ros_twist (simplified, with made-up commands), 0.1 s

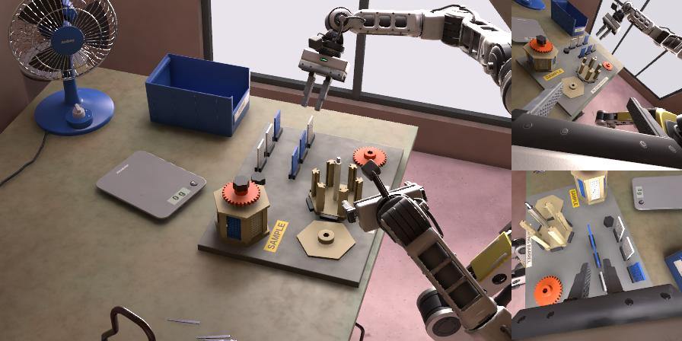R 432 -444 847, 39 53 -75, 86 -51 8, 23. L 407 69 987, -4 -87 -50, -98 -7 21, 110. Base. Camera 774 1216 2006, -10 -77 -63, -99 13 -1

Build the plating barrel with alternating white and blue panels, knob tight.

right_twist: {linear: {x: -0.002, y: -0.055, z: -0.065}, angular: {x: -0.35, y: 0.42, z: 0.19}}
right_gripper: {position: 0.023}
left_twist: {linear: {x: 0.000, y: 0.000, z: 0.000}, angular: {x: 0.00, y: 0.00, z: 0.00}}
left_gripper: {position: 0.110}
cmd_vel: {linear: {x: 0.000, y: 0.000}, angular: {z: 0.00}}
